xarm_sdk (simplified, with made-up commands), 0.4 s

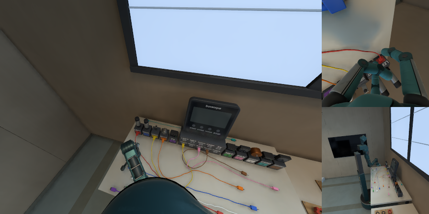R 459 144 84, 60 19 -78, 73 27 63, 38, tips 0 30 107, 22 13 153, -23 13 153. Base. Head -8 45. Camera 110 -12 848, 70 -10 -71, -14 -99 0
arm.set_servo_cartesian([458.9, 143.6, 84.0, 140.9, 1.6, 109.4])
arm.set_gripper_position(216)
arm.move_thumb(0.0, 29.5, 106.5)
arm.move_index(22.3, 12.8, 152.6)
arm.move_middle(-22.5, 13.0, 152.5)
base.move(0.0, 0.0, 0.0)
head.move(-8.3, 45.2)

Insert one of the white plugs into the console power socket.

arm.set_servo_cartesian([405.8, 135.2, 83.3, 140.1, 2.4, 125.8])
arm.set_gripper_position(217)
arm.move_thumb(0.0, 29.4, 106.0)
arm.move_index(22.4, 13.3, 152.7)
arm.move_middle(-23.0, 13.1, 152.5)
base.move(0.1, 0.0, 0.0)
